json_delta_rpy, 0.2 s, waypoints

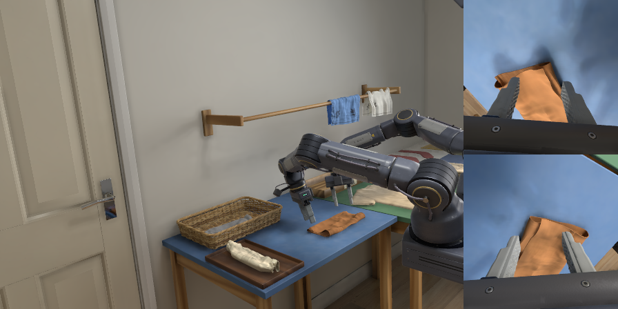R 569 -128 53, -26 12 -96, -86 -48 18, 52. L 568 101 55, -26 -13 -96, 86 -48 -17, 52. Base. Camera -386 1241 631, 76 -62 -20, -65 -76 -9

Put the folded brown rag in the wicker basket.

{"right": {"position": {"x": -6.5, "y": 0.6, "z": 0.3}, "rotation": {"roll": 1.0, "pitch": -2.9, "yaw": 7.5}}, "left": {"position": {"x": -5.5, "y": 0.4, "z": 1.4}, "rotation": {"roll": -1.1, "pitch": -3.1, "yaw": -7.5}}}
